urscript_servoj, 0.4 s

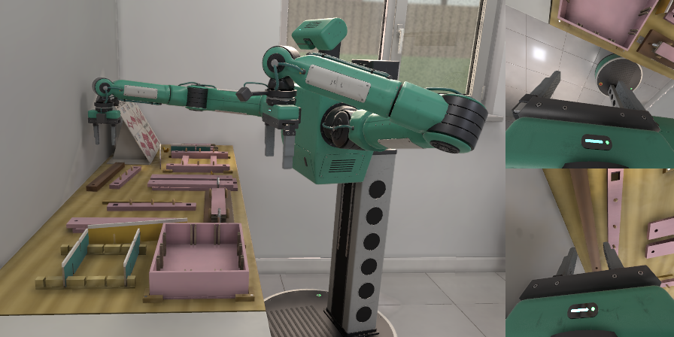R joints 92 38 -82 49 -94 97 -62, 766 -425 146, 0 1 -100, -96 28 0, 52. L joints 6 101 20 124 114 -105 39, 372 435 275, -1 0 -100, 0 -100 0, 110. Torso joints 518. Base. Camera 718 1371 506, -28 -92 -25, -96 28 4
servoj([1.5987, 0.6585, -1.4357, 0.8596, -1.6486, 1.6949, -1.0839]) # right
rq_move(135) # right
servoj([0.1063, 1.7596, 0.3505, 2.1639, 1.9973, -1.8325, 0.6735]) # left
rq_move(0) # left
set_torso([0.518])
set_base([0.000, 0.000, 0.0000])

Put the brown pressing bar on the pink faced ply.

servoj([1.5090, 0.6681, -1.4433, 0.8711, -1.6605, 1.6031, -1.0835]) # right
servoj([0.1055, 1.7603, 0.3506, 2.1634, 1.9973, -1.8318, 0.6730]) # left
set_base([0.000, 0.000, -0.0001])
